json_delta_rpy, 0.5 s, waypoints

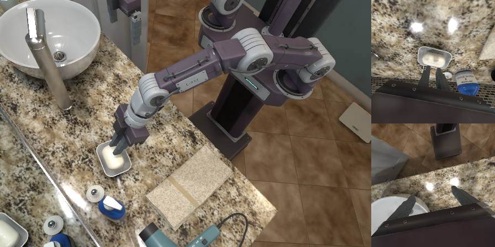R 412 -298 234, 0 0 -100, 0 100 0, 110. L 652 -29 97, 43 -11 -90, 24 97 0, 19. Camera 796 268 847, -43 -26 -87, -72 67 16

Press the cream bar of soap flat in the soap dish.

{"right": {"position": {"x": -0.6, "y": 0.0, "z": 0.2}}, "left": {"position": {"x": 20.6, "y": -6.4, "z": -40.4}, "rotation": {"roll": -0.4, "pitch": -0.5, "yaw": 0.0}}}
